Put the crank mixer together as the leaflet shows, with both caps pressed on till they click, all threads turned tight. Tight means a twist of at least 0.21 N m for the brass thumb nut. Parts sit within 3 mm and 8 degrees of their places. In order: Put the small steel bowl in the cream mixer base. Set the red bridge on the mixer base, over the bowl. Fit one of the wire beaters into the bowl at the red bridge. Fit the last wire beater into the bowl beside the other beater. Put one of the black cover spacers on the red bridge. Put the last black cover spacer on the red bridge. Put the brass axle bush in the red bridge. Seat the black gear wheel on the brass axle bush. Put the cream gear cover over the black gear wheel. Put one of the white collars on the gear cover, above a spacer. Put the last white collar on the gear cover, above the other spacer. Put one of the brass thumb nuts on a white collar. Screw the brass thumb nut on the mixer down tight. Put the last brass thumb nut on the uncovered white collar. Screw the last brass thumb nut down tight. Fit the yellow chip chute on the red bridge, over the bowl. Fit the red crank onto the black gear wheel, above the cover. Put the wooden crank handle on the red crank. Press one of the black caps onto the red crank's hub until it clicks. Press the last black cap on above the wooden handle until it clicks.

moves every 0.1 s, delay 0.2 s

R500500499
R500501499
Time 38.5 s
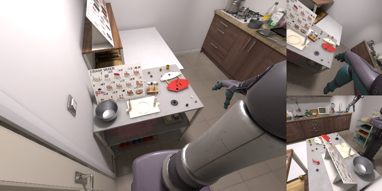C552 R597627344500600500491500600096t515488623i521606624m504606625r487607622l472604602e544531270

R500504499e500505500
R500509499e500510500
R500515499e499516500
R500521500e500522500
R499527500e501526500
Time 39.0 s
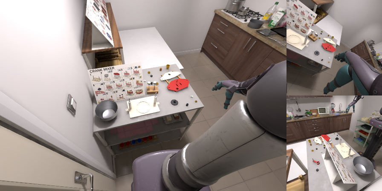C552 R597628344500600500491500600096t515488623i521606624m504606625r487607622l472604602e544531270

R499533500e502529501
R500535499e502530501
R500534499e502530501
R500530499e500529500
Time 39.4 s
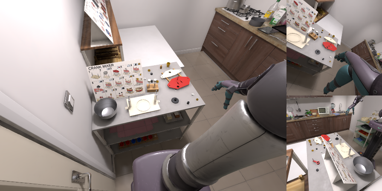C552 R597628344500600500491500600096t515488623i521606624m504606625r487607622l472604602e544530270

R500528499e500529500
R500528499e500529500
R500529500e500529500
R500529500e500529500
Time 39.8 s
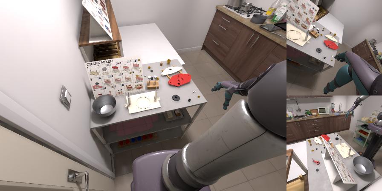C552 R597629344500600500491500600096t515488623i521606624m504606625r487607622l472604602e545530270

R500529500e500529500
R500528499e500529500
R500527499e499529500
R500528499e500529500
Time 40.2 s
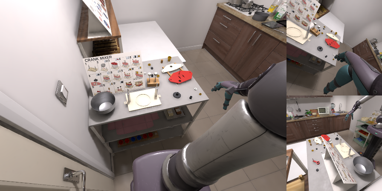C552 R597629344500600500491500600096t515488623i521606624m504606625r487607622l472604602e545530270

R500528499e499529500
R499529500e500529500
R499529500e500529500
R499529500e500529500
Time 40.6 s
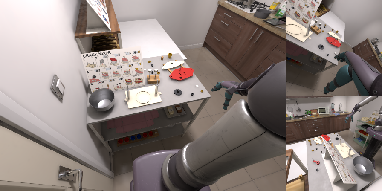C552 R597629344500600500491500600096t515488623i521606624m504606625r487607622l472604602e545530270

R500529499e500529500
R500528499e500529500
R500528499e500529500
R500528499e500529500
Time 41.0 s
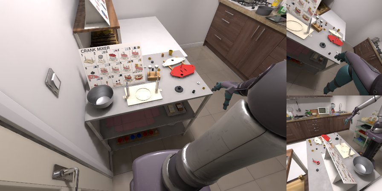C552 R597629344500600500491500600096t515488623i521606624m504606625r487607622l472604602e545530270

R500528499e500529500
R500529499e500529500
R500527500e500529500
R500524500e498529499
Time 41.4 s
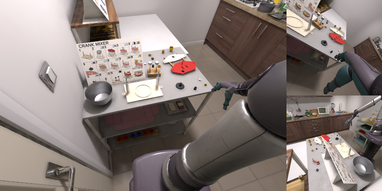C552 R597629344500600500491500600096t515488623i521606624m504606625r487607622l472604602e545530270

R500519500e497526498
R500514499e497519498
hold
hold
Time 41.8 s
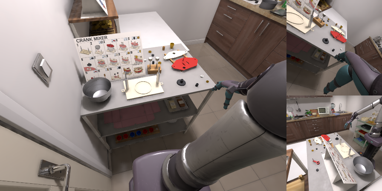C552 R597628344500600500491500600096t515488623i521606624m504606625r487607622l472604602e544530270

hold
hold
R488501501500497500500t500506501i500494501m500493500r500493500l500495503
R475501504501494500500t500512501i500488501m500488500r500488500l500491505
R456500507502489500500i500486501m500488500r500488500
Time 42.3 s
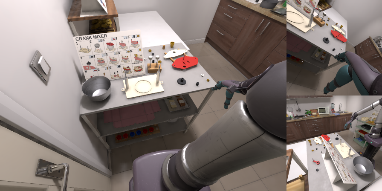C552 R597627344500600500491500600096t515488623i521606624m504606625r487607622l472604602e544531270

R442500509502486501500t500513500i500488500m500488500r500488500l501490504
R432501510503483501500t500512500i500489500m500488500r500488500l501490503
R428501510504482501500t500513500i500489500m500488500r500488500l501491502
R426501510505481502500t500513500i500489500m500488500r500488500l500486501
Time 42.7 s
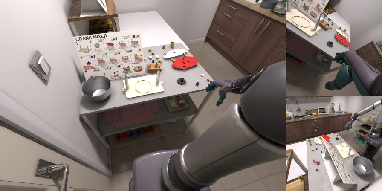C552 R586628346500600501482499598076t515501624i521591626m504593625r488593622l472595607e540531268

R426501510506481503500t500511500i500488500m500488500r500488500l500488500
R426502510507481504500t500502500i500499500m500499500r500494500l500494500
R427502510507481504500t501512498i500493499m500497499r500495500l500496500
R427502510507481505500t500502500i500498500m500497500l500498500
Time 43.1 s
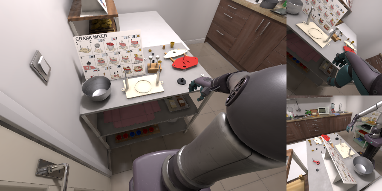C552 R564628350498600506463494593046t515516624i521577626m504578625r488578622l473578609e534530265

R427501510507481505500t500503500
R427501510507481505500t500502500i500498500m500499500
R427501510507482506500t501514497i500491498m500497499
R427501510506482506500t500499500i500499500m500499500
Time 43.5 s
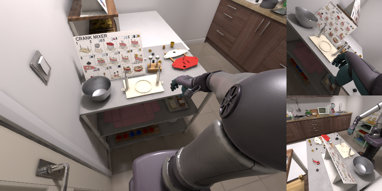C552 R541628354492599512445486582037t515522624i521573625m504574625r488573622l473575609e532530263

R427501510506481507500i500502500
R427501511506481507500t499492502i500505501
R428501511506481507500
R428501511505482507500e523506537
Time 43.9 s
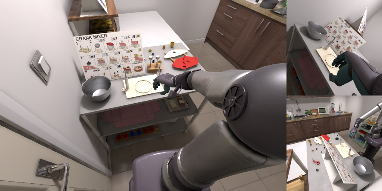C552 R518629359484597516431477569032t515525624i521570625m504572625r488573622l473575609e534530266

R428501511505482507500e524509543
R427501511504481508500e523512548
R427500512504481508500e519516553
R427500512503481507500
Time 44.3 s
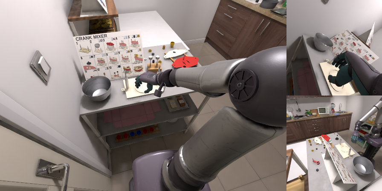C552 R495629363474595517421469552036t515521625i521572625m504572625r488573622l473575609e541532277

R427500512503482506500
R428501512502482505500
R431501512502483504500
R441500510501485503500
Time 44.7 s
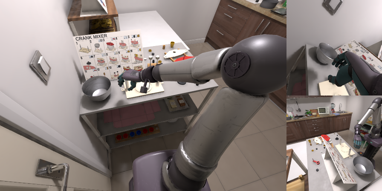C552 R472629367464592514414461534036t515521625i521572625m504572625r488573622l473575609e546537293

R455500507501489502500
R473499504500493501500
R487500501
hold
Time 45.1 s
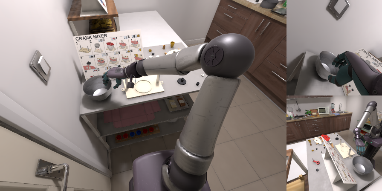C552 R452630370459591508411458518036t515521625i521572625m504572625r488573622l473575609e543543308

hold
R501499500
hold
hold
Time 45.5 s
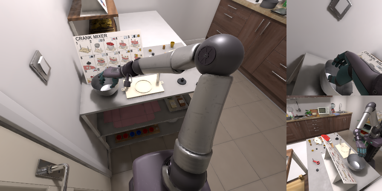C552 R448630371459591507411458516036t515521625i521572625m504572625r488573622l473575609e542545311

R506497502501504501500
R511495504501508501500
R519494508501514501500
R522495511500518501500
R522498512500518501500
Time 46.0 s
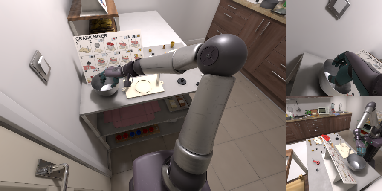C552 R450629372458590510412457520036t515521625i521572625m504572625r488573622l473575609e543544310

R518501511500515500500
R512502507500510500500
hold
hold
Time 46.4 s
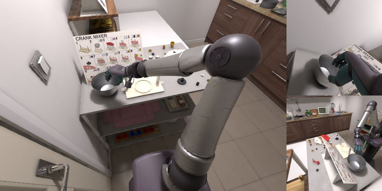C552 R456629376460590517417457535036t515521625i521572625m504572625r488573622l473575609e546542306

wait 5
R501499498
hold
hold
hold
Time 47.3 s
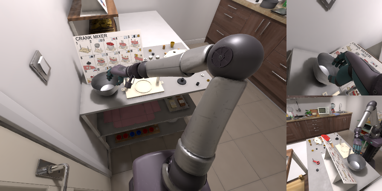C552 R457629377461590518418457538036t515521625i521572625m504572625r488573622l473575609e547542305

R501499499
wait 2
R501506499
R500514499
R500522499
R500525499
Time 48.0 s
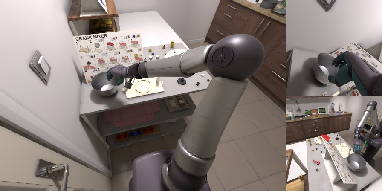C552 R457629377461590518418457538036t515521625i521572625m504572625r488573622l473575609e547542305

R501524498500500499500e505513519
R501522498e503511516
R500519498
R500516499
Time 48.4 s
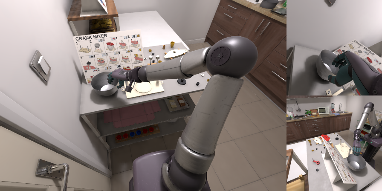C552 R457636377461590518418457538036t515521625i521572625m504572625r488573622l473575609e550546311

R501511499
hold
hold
hold
